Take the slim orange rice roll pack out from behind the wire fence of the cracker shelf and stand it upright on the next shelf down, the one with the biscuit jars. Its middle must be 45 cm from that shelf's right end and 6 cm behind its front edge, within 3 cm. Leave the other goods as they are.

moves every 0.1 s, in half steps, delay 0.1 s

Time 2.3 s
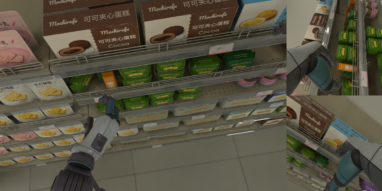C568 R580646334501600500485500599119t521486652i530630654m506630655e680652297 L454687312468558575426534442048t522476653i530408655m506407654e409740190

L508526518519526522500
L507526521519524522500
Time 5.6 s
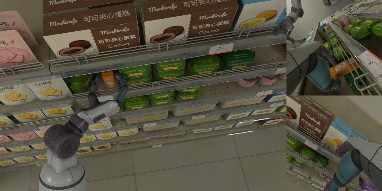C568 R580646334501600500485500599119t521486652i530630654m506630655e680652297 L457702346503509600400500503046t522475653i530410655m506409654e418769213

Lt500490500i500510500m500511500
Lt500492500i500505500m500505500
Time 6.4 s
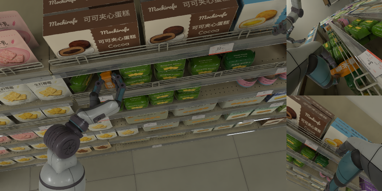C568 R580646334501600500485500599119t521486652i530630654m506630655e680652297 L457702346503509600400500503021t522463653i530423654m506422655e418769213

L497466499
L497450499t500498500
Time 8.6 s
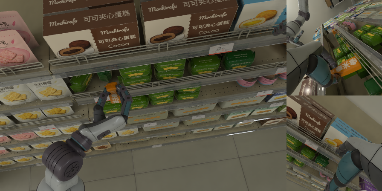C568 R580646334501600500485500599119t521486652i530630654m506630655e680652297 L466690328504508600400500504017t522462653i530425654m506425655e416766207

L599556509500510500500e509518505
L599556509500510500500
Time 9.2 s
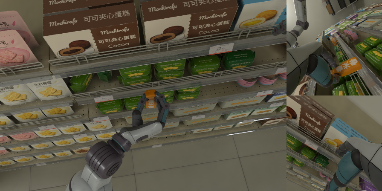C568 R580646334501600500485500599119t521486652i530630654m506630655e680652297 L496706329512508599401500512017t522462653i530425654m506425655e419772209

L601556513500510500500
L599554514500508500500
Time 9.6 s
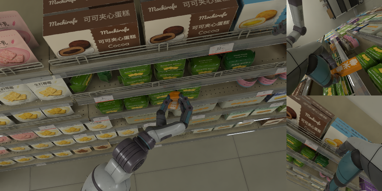C568 R580646334501600500485500599119t521486652i530630654m506630655e680652297 L516718332518508598402500518017t522462653i530425654m506425655e422777217

L601556518
L601556518e562564568
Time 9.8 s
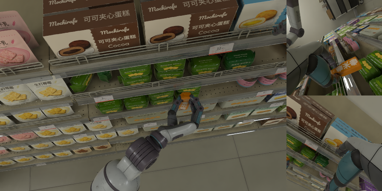C568 R580646334501600500485500599119t521486652i530630654m506630655e680652297 L526724334519508598402500519017t522462653i530425654m506425655e426781222

L601556518500502500500e573572568
L601556518e579572562
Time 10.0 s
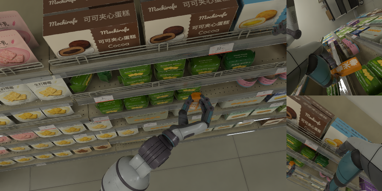C568 R580646334501600500485500599119t521486652i530630654m506630655e680652297 L536729336519509598402500519017t522462653i530425654m506425655e431787229

L601556519e586570557
L601556519e591568550
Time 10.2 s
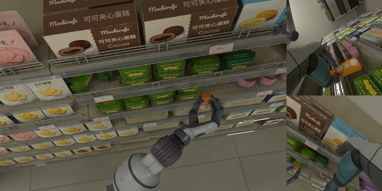C568 R580647334501600500485500599119t521486652i530630654m506630655e680652297 L546735338520508598402500520017t522462653i530425654m506425655e439794236

L597556528498498501500e595566549
L588554539498496501500e598560545
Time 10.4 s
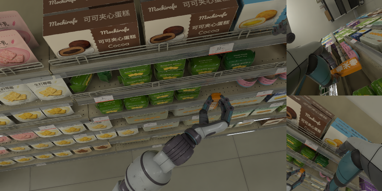C568 R580646334501600500485500599119t521486652i530630654m506630655e680652297 L556740340520508598402500520017t522462653i530425654m506425655e449801241

L564538558500492500500e586544544
L533524575500488500500e570526542
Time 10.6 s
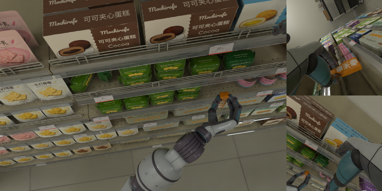C568 R580646334501600500485500599119t521486652i530630654m506630655e680652297 L565746344518509598402500518017t522462653i530425654m506425655e459808246

L510512584498486501500e555512543
L499506584498486501500e548506542
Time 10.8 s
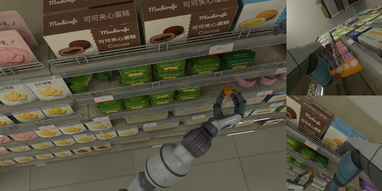C568 R581646334501600500485500599119t521486652i530630654m506630655e680652297 L569748351514508599401500514017t522462653i530425654m506425655e466811250

L495506579501486502500
L495512571501486502500
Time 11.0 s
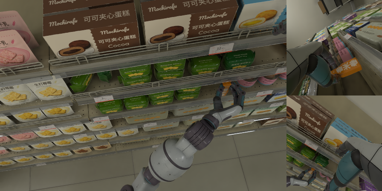C568 R580646334501600500485500599119t521486652i530630654m506630655e680652297 L569749359510509599400500510017t522462653i530425654m506425655e471812254

L496518548500490500500
L497524523
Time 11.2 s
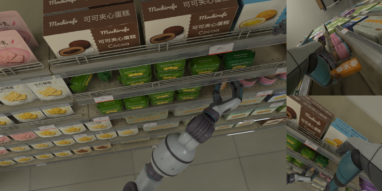C568 R580646334501600500485500599119t521486652i530630654m506630655e680652297 L568750367505509600400500505017t522462653i530425654m506425655e474812257

L499526507
L499522503
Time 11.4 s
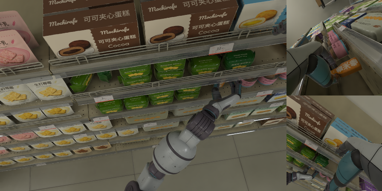C568 R580647334501600500485500599119t521486652i530630654m506630655e680652297 L567752370503509600400500503017t522462653i530425654m506425655e475813257

L500514500
L500506500
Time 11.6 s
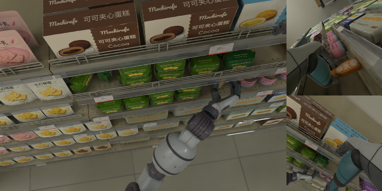C568 R580646334501600500485500599119t521486652i530630654m506630655e680652297 L567755370503509600400500503017t522462653i530425654m506425655e475814255

hold
hold
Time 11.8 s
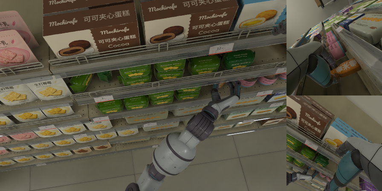C568 R580646334501600500485500599119t521486652i530630654m506630655e680652297 L567755370503509600400500503017t522462653i530425654m506425655e475814255

Li500501500
Lt500502500i500498500m500497500
Lt499509500i500489501m500489500
Lt500514500i500483500m500484500
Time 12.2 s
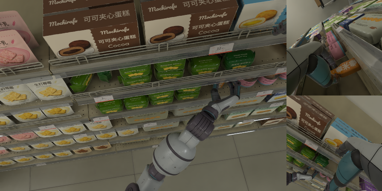C568 R580646334501600500485500599119t521486652i530630654m506630655e680652297 L567755370503509600400500503018t522462653i530425655m506424655e475814255

Lt500513500i500485500m500485500
hold
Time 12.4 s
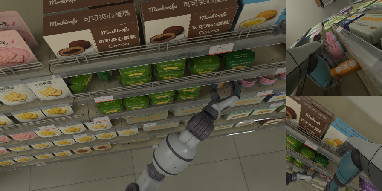C568 R580646334501600500485500599119t521486652i530630654m506630655e680652297 L567755370503509600400500503035t521470654i530415655m506415655e475814255

hold
hold
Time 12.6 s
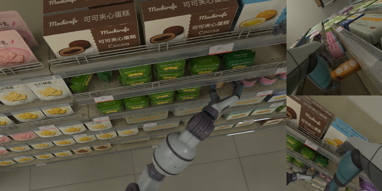C568 R580646334501600500485500599119t521486652i530630654m506630655e680652297 L567755370503509600400500503049t521477654i530407655m506407655e475814255

hold
hold
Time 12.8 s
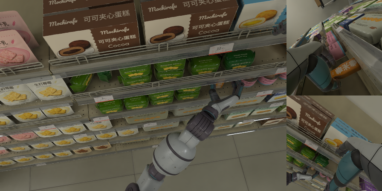C568 R580646334501600500485500599119t521486652i530630654m506630655e680652297 L567755370503509600400500503051t521478653i530406655m506406655e475814255

hold
L502500486
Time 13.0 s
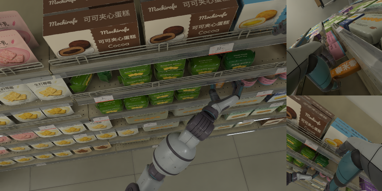C568 R580646334501600500485500599119t521486652i530630654m506630655e680652297 L567755370503509600400500503051t521478653i530406655m506406655e475814255

L506498464
L508494441e509520472
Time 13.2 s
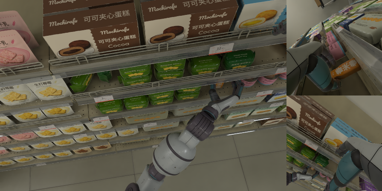C568 R580646334501600500485500599119t521486652i530630654m506630655e680652297 L567755369503509600400500503051t521478654i530406655m506406655e475814254

L510490425
L511490420
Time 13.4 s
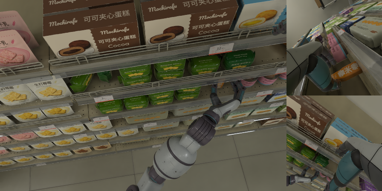C568 R580646334501600500485500599119t521486652i530630654m506630655e680652297 L568755364503509600400500503051t521478654i530406655m506406655e476816252

L511490424
L509490439
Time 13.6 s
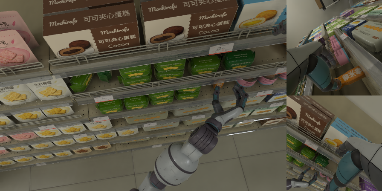C568 R580646334501600500485500599119t521486652i530630654m506630655e680652297 L569754355503509600400500503051t521478654i530406655m506406655e476818248

L509492456e511514486
L504496476
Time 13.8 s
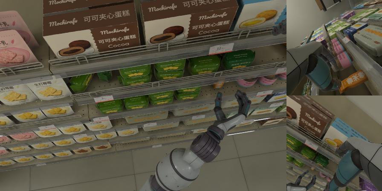C568 R580646334501600500485500599119t521486652i530630654m506630655e680652297 L570753348503509600400500503051t521478654i530406655m506406655e477820246

hold
hold
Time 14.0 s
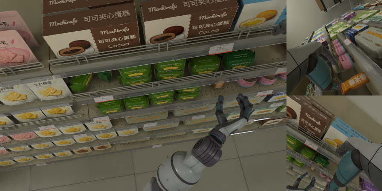C568 R580646334501600500485500599119t521486652i530630654m506630655e680652297 L571752345503509600400500503051t521478654i530406655m506406655e478821245

hold
hold
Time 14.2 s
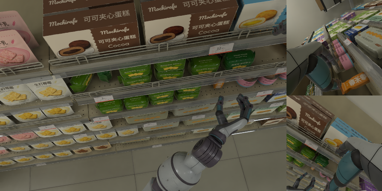C568 R580646334501600500485500599119t521486652i530630654m506630655e680652297 L571752345503509600400500503051t521478654i530406655m506406655e478821245

hold
hold
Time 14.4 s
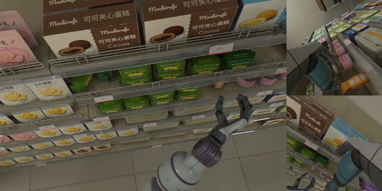C568 R580646334501600500485500599119t521486652i530630654m506630655e680652297 L571752345503509600400500503051t521478654i530406655m506406655e478821245

hold
hold
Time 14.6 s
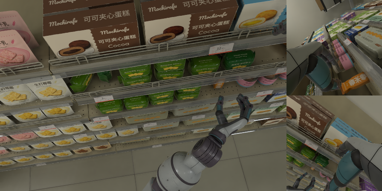C568 R580646334501600500485500599119t521486652i530630654m506630655e680652297 L571752345503509600400500503051t521478654i530406655m506406655e478821245

hold
hold
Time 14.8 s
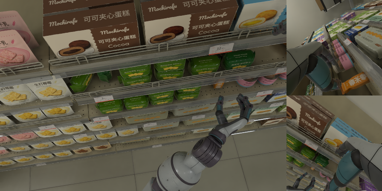C568 R580646334501600500485500599119t521486652i530630654m506630655e680652297 L571752345503509600400500503051t521478654i530406655m506406655e478821245

done
